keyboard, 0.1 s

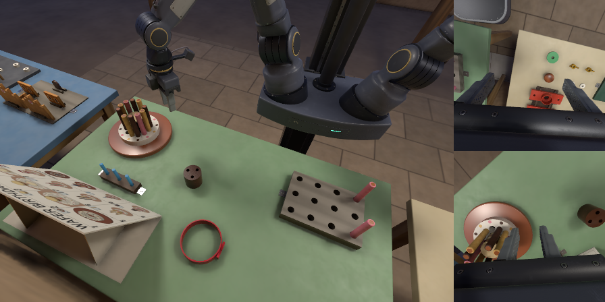R -172 468 563, -1 100 0, 60 1 -80, 32. L 719 395 290, 0 100 0, 96 0 -28, 110. Base. Camera 659, 2 78 62, 100 -3 0

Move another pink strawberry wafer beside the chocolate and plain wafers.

R> d22 s9 e1
